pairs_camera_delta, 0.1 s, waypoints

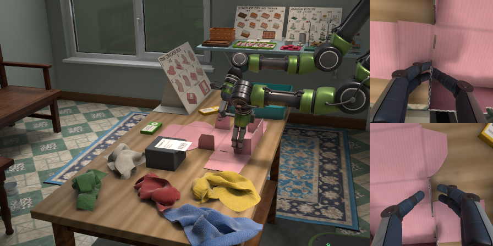R 157 -30 1755, -20 87 45, 38 -35 85, 26, tips 0 -22 145, 12 20 147, -12 21 146. L 200 82 1537, -8 91 40, 37 -35 86, 0, tips 0 6 142, 12 -8 146, -12 -7 145. Base. Camera 1466, -2 -93 -37

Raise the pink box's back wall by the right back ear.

R: position x=+1 y=+7 z=+2 rotation rx=+0.0 ry=+0.1 rz=-0.2 grip=-15 thumb thumb_x=+0 thumb_y=+8 thumb_z=+0 index index_x=+0 index_y=-9 index_z=+0 middle middle_x=+0 middle_y=-7 middle_z=+0 | L: position x=-1 y=+7 z=+2 rotation rx=+0.8 ry=-0.5 rz=+1.2 thumb thumb_x=+0 thumb_y=-26 thumb_z=-16 index index_x=+0 index_y=+25 index_z=-14 middle middle_x=+0 middle_y=+25 middle_z=-12 | base forward=+0 left=+0 turn_left=+0.0
